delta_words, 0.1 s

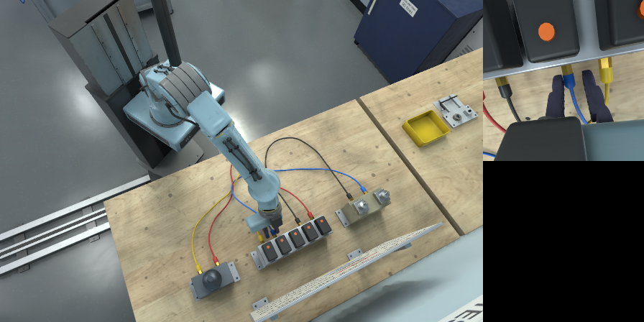R 111 918 183, 22 85 -47, -91 0 -42, 23. Camera 975, 1 91 42, 100 -1 0

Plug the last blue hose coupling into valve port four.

R right 0 tipaway 0 open 1
